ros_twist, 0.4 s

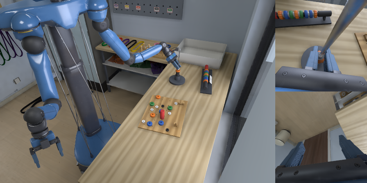R 548 -417 241, 35 -15 -93, 3 99 -15, 94. L 346 733 148, 69 17 -71, 24 -97 0, 20. Base. Camera 1205 -366 1003, -62 47 -63, 64 77 -6

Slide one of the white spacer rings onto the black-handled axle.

right_twist: {linear: {x: 0.000, y: 0.000, z: 0.000}, angular: {x: 0.00, y: 0.00, z: 0.00}}
right_gripper: {position: 0.094}
left_twist: {linear: {x: 0.001, y: 0.000, z: -0.019}, angular: {x: 0.00, y: 0.00, z: 0.02}}
left_gripper: {position: 0.034}
cmd_vel: {linear: {x: 0.000, y: 0.000}, angular: {z: 0.000}}
